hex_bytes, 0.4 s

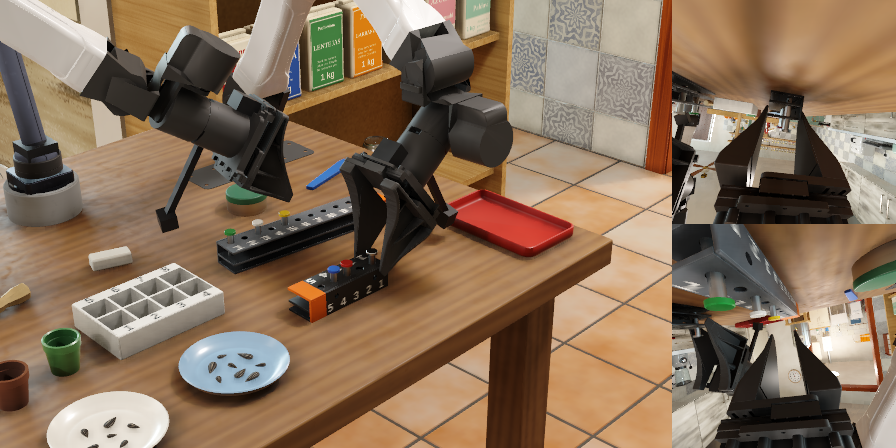R -85 583 1267, 75 54 39, -47 1 88, 26. L 31 627 1164, -58 61 -54, 68 -1 -73, 40. Camera 1476, -1 45 90, 100 2 0

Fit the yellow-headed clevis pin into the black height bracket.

8FB76686D83D820832A888008008008008008009AB
